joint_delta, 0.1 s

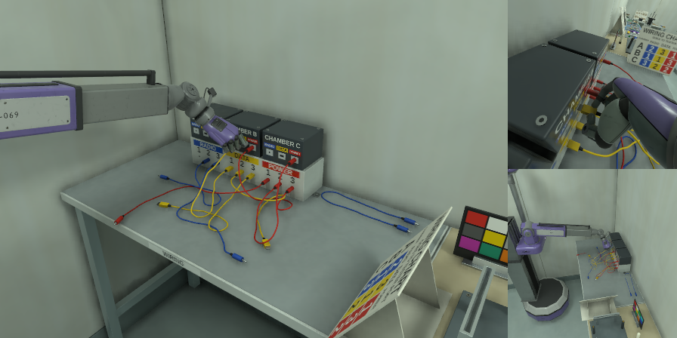R joints -9 78 240 -40 -61 115, 860 27 888, 42 11 -90, 14 -99 -5, 0, tips 18 34 104, 19 60 104, 7 32 71, -8 29 65, -17 31 57. Torso joints 714. Base. Camera 71 -849 1423, 62 63 -46, 70 -71 -2

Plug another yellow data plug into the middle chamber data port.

R500500500500500500501t502508496i501491495m500500500r500500498l500500501 B500500500
